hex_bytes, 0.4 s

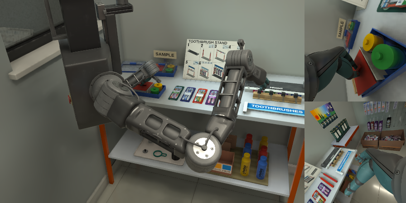R 362 529 1049, -8 65 76, 95 27 -13, 96, tips 15 -12 123, 21 106 124, 4 106 125, -13 107 122. L -105 814 1622, -57 79 23, -35 2 -94, 2, tips 14 -34 125, 16 -56 126, 7 -45 66, -10 -42 59. Base. Camera 871, -3 51 86, 100 6 0

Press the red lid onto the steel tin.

8008008008008008000008008008008008008008008008008008008007FF806802800800800E277F68AC8167E573881E80080082080180281F800800800
